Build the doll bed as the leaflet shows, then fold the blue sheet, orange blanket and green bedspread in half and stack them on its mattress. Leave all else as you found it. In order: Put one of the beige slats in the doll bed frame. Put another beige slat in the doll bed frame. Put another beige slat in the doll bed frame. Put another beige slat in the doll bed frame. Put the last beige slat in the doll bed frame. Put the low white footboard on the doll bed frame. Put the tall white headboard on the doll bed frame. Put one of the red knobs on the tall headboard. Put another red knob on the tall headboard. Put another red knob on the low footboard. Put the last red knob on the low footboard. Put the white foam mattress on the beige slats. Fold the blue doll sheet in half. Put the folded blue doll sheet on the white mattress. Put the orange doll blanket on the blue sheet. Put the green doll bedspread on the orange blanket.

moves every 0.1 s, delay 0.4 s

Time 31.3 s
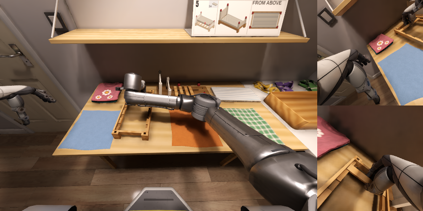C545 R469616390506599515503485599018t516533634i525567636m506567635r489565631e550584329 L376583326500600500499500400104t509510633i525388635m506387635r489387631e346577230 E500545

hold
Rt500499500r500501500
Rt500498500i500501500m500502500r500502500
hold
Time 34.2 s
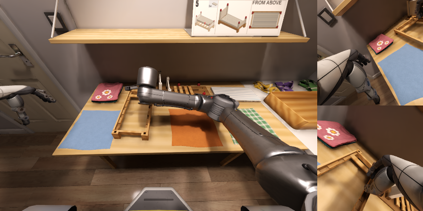C545 R484606370500600503479497598026t515530634i525572636m506571635r489572631e575585327 L376583326500600500499500400104t509510633i525388635m506387635r489387631e346577230 E500545

R537499496500484500500t500507499i499495499m500498500
R537500496499484500500t500499500i500499500m500501500
R537500497499484500500t500503500i500498500m500499500
R537500498500484500500t499497501i500502500m500501500
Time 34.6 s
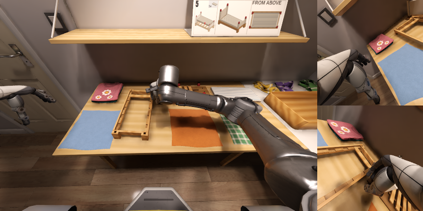C545 R499606366500600501457500590025t515530634i525571636m506571635r489572631e594585321 L376583326500600500499500400104t509510633i525388635m506387635r489387631e346577230 E500545

R536501498500484500500t500499501i500502500m500499500
R535501501499484500500
R533501506499484501500
R531502510500484501500
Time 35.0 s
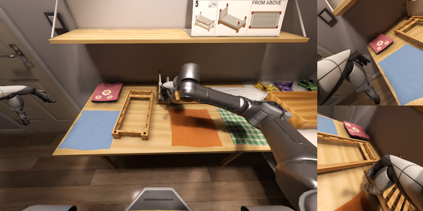C545 R515606364500600501436500577021t516532634i525568635m506571635r489571631e612582312 L375583326500600500499500400104t509510633i525388635m506387635r489387631e345577230 E500545

R530504513500484500500
R530504516500484500500
R529504516500484500500
R528504516500484499500
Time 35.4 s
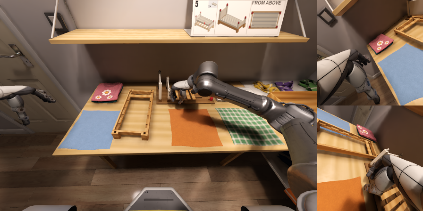C545 R529607366499600500419499558023t515531634i525570635m506570635r489571631e623577304 L375583326500600500499500400104t509510633i525388635m506387635r489387631e345577230 E500545

R528504516500484499500
R528504516500484500500
R528503517500485500500
R526503518501486500500
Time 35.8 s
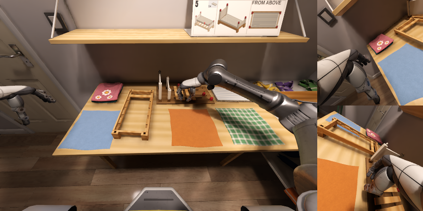C545 R542609373499600500407499536023t515531634i525570635m506570635r489571631e625573303 L375583326500600500499500400104t509510633i525388635m506387635r489387631e345577230 E500545

R522504519501487499500
R515503521500491499500
R509503524500495499500
R505503525500497499500
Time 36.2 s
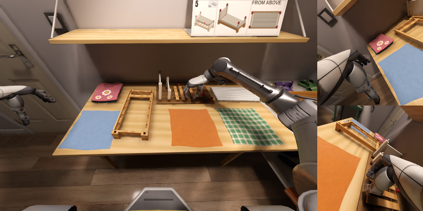C545 R554611381499600500401499514023t515531634i525570635m506570635r489571631e623572306 L375583326500600500499500400104t509510633i525388635m506387635r489387631e345577230 E500545

R503502526
R502502525501499499500
R501503523
R501504518501499500500
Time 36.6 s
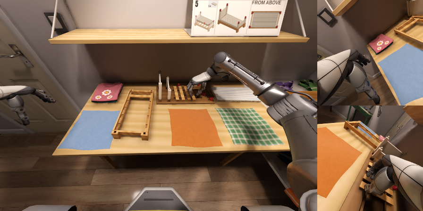C545 R560613391499600499400499501023t515531634i525570635m506570635r489571631e614571314 L375583326500600500499500400104t509510633i525388635m506387635r489387631e345577230 E500545

R501504513
R501504508
R501503503
R501501500
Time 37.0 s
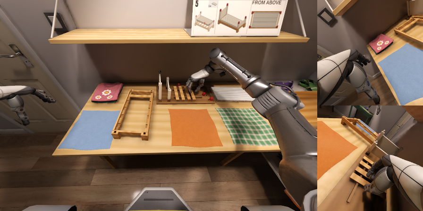C545 R561614401499600499400499499023t515531634i525570635m506570635r489571631e603569321 L375583326500600500499500400104t509510633i525388635m506387635r489387631e345577230 E500545

hold
hold
hold
R501500499
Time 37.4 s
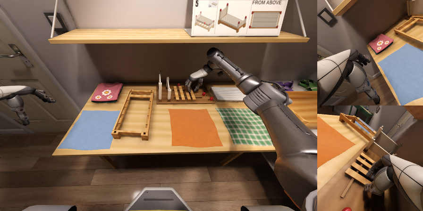C545 R561616405499600500400499499023t515531634i525570635m506570635r489571631e600569323 L375583326500600500499500400104t509510633i525388635m506387635r489387631e345577230 E500545

R501501499
R501503499
R501504499
R501504498
R502503498
R503502499
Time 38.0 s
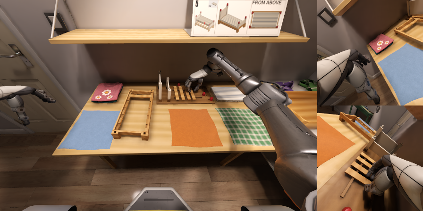C545 R561617405500600500400500499023t515531634i525570635m506570635r489571631e600569323 L375583326500600500499500400104t509510633i525388635m506387635r489387631e345577230 E500545

R504502499
R504502499
R504503499
R503502499
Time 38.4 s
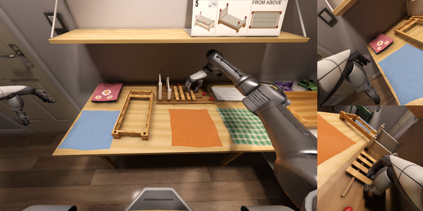C545 R561619405499600500400499499023t515531634i525570635m506570635r489571631e600570323 L375583326500600500499500400104t509510633i525388635m506387635r489387631e345577230 E500545

R503501498
R502501498
Rm500501500
hold
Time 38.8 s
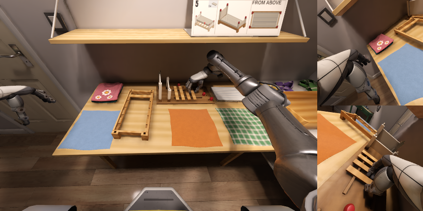C545 R563620405499600500400499499023t515531634i525570635m506570635r489571631e600570323 L375583326500600500499500400104t509510633i525388635m506387635r489387631e345577230 E500545

hold
Rm500501501
Rt500503500i500499500m500500501r500499500
Rt501506500i500496500m500496501r500496500
R501500499m500495500
Rt500501500i500498500m500497500r500496500
Rt501507498i500497499m500498499r500495500
Rt501514496i499494498m500497498
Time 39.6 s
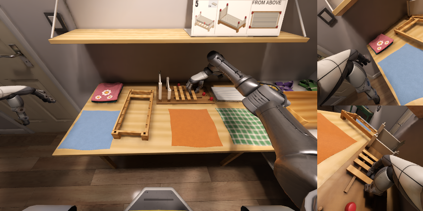C545 R563620405499600500400499499022t515532635i525570635m506569635r489571631e600570323 L375583326500600500499500400104t509510633i525388635m506387635r489387631e345577230 E500545

Rt502520493i499492497m500495497r500498499
Rt502519494r500497499
Rt502519494i499491497m500494498
Rt501517494i499490497r500498499
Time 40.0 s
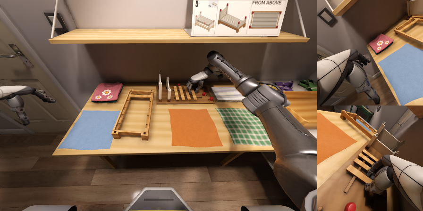C545 R563621405499600500400499499019t516533635i525568635m507568636r489566631e600570323 L375583326500600500499500400104t509510633i525388635m506387635r489387631e345577230 E500545

Rt501518494
Rt501518494
R501497498t501518495
R501495498t501518495
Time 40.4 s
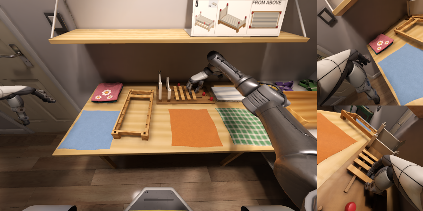C545 R563621405499600500400499499017t516535634i525568635m507568635r489566631e600570323 L375583326500600500499500400104t509510633i525388635m506387635r489387631e345577230 E500545

R500491498t501518495e500493501
R500488496t501518494r500499500
R500488489t501518494
R501489481t501518494
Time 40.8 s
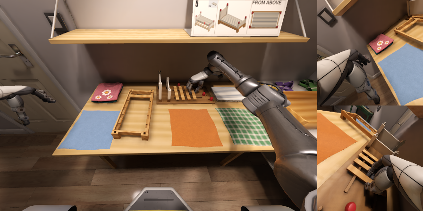C545 R563620405500600500400500499017t516535634i525568635m507568636r489566631e600570323 L375583326500600500499500400104t509510633i525388635m506387635r489387631e345577230 E500545

R500490473t501517494r500498500
R499491467t501517494
R498492464500501500500t501517494
R496493465499502501500t501517494r500497499
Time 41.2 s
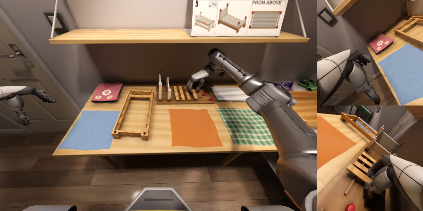C545 R563616402500600500400500499017t516535634i525568635m507568636r489566631e606569319 L375583326500600500499500400104t509510633i525388635m506387635r489387631e346577230 E500545

R491494470499505501500t501517494e521500482
R486495475500509501500t501517494
R482495479500513502500t501517494
R479495482500515502500t501517494
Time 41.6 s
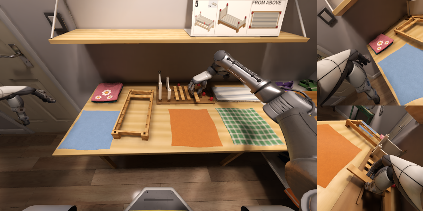C545 R562612388501600501400501500017t516535634i525568635m507568636r489566631e619571309 L375583326500600500499500400104t509510633i525388635m506387635r489387631e345577230 E500545

R477496484500515502500t501517494r500498500
R477496484500515502500t501517495m499493497
R477496484501515502500t501517495
R478496484501515502500t501517495
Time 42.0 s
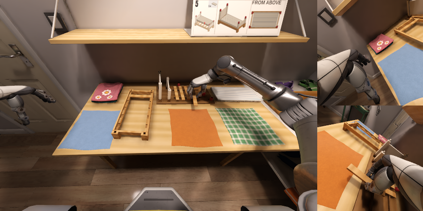C545 R555610378499600501401499516017t516535634i525568635m507568636r489565631e626571303 L375583326500600500499500400104t509510633i525388635m506387635r489387631e345577230 E500545

R477496484500516502500t501518495r500498499
R477496484500516502500t501518495
R477496484501515501500t501518494
R476497485501515501500t501518494
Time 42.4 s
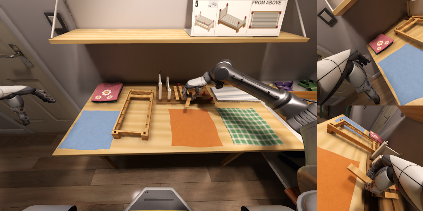C545 R544609371498600502408497538017t516535634i525568635m506568636r489565631e629572300 L375583326500600500499500400104t509510633i525388635m506387635r489387631e345577230 E500545

R474497486501516502500t501518494
R473497489501516502500t501517494
R469497492501515501500t501517494
R466498495501515501500t501517494
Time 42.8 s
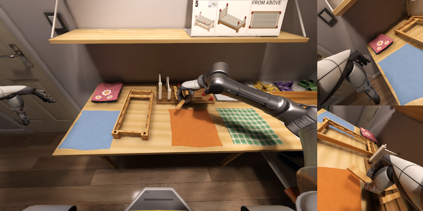C545 R534607365497600504419495559017t516535634i525568635m506568636r488565631e627577301 L375583326500600500499500400104t509510633i525388635m506387635r489387631e345577230 E500545

R463499496501516501500t501518494
R462499498501516501500t501517495
R462499499502515501500t500517495
R462499498502515500500t500517495
